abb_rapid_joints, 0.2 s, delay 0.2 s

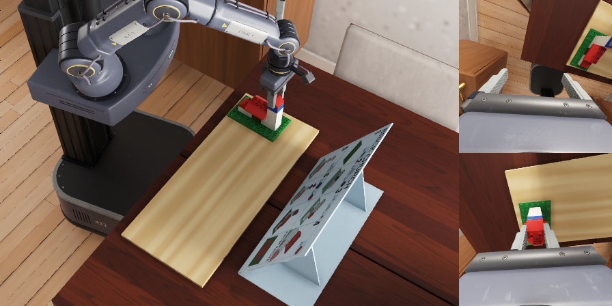R joints -23 51 -5 76 -17 61 44, 541 -44 128, 0 0 -100, -26 -97 0, 31. L joints -10 23 -1 90 -21 72 16, 477 204 247, 0 0 -100, 0 -100 0, 110. Torso joints 469. Base. Camera 797 -1137 1391, -20 56 -81, 93 36 3
T_ROB_R: MoveAbsJ [-23.1,51.0,-5.0,76.4,-17.1,60.6,44.0], vmax, fine, tool0;
T_ROB_R: g_MoveTo 31.0;
T_ROB_L: MoveAbsJ [-9.6,23.2,-0.6,89.6,-20.7,71.6,16.4], vmax, fine, tool0;
T_ROB_L: g_MoveTo 110.0;
Set_torso [468.6];
Set_base [0.0,0.0,0.0];

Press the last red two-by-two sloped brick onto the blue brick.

T_ROB_R: MoveAbsJ [-23.1,51.0,-5.0,76.5,-17.1,60.7,44.0], vmax, fine, tool0;
T_ROB_R: g_MoveTo 44.9;
T_ROB_L: MoveAbsJ [-9.6,23.3,-0.6,89.4,-20.6,71.8,16.3], vmax, fine, tool0;
